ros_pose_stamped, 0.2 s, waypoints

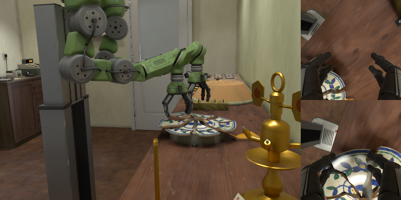R 378 105 79, 0 -2 -100, 94 35 -1, 77, tips 19 -45 147, 18 48 146, -18 50 147, -18 -50 146. L 469 269 107, 0 0 -100, 75 66 0, 98, tips 19 57 147, 18 -57 147, -18 -56 147, -18 57 146. Base. Camera 456 -1171 392, -16 97 -19, 99 15 -3
right_pose: {position: {x: 0.3778, y: 0.1048, z: 0.0794}, orientation: {x: 0.570, y: 0.821, z: -0.009, w: 0.005}}
right_gripper: {position: 0.0769}
right_thumb: {thumb_x: 0.0189, thumb_y: -0.0453, thumb_z: 0.1467}
right_index: {index_x: 0.0184, index_y: 0.0476, index_z: 0.1463}
right_middle: {middle_x: -0.0184, middle_y: 0.0500, middle_z: 0.1467}
right_ring: {ring_x: -0.0184, ring_y: -0.0496, ring_z: 0.1465}
left_pose: {position: {x: 0.4688, y: 0.2686, z: 0.1075}, orientation: {x: 0.411, y: 0.912, z: 0.001, w: 0.001}}
left_gripper: {position: 0.0977}
left_thumb: {thumb_x: 0.0188, thumb_y: 0.0571, thumb_z: 0.1466}
left_index: {index_x: 0.0184, index_y: -0.0566, index_z: 0.1469}
left_middle: {middle_x: -0.0184, middle_y: -0.0560, middle_z: 0.1468}
left_ring: {ring_x: -0.0184, ring_y: 0.0566, ring_z: 0.1464}
base: {forward: 0.0000, left: 0.0000, turn_left: 0.000}

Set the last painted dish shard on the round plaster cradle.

right_pose: {position: {x: 0.3779, y: 0.1047, z: 0.0691}, orientation: {x: 0.570, y: 0.821, z: -0.008, w: 0.005}}
right_gripper: {position: 0.0622}
right_thumb: {thumb_x: 0.0186, thumb_y: -0.0362, thumb_z: 0.1458}
right_index: {index_x: 0.0194, index_y: 0.0305, index_z: 0.1453}
right_middle: {middle_x: -0.0174, middle_y: 0.0319, middle_z: 0.1457}
right_ring: {ring_x: -0.0174, ring_y: -0.0296, ring_z: 0.1455}
left_pose: {position: {x: 0.4688, y: 0.2685, z: 0.1076}, orientation: {x: 0.411, y: 0.912, z: 0.001, w: 0.002}}
left_gripper: {position: 0.0971}
left_thumb: {thumb_x: 0.0188, thumb_y: 0.0577, thumb_z: 0.1466}
left_index: {index_x: 0.0184, index_y: -0.0565, index_z: 0.1470}
left_middle: {middle_x: -0.0184, middle_y: -0.0559, middle_z: 0.1467}
left_ring: {ring_x: -0.0184, ring_y: 0.0572, ring_z: 0.1469}
base: {forward: 0.0000, left: 0.0001, turn_left: 0.000}
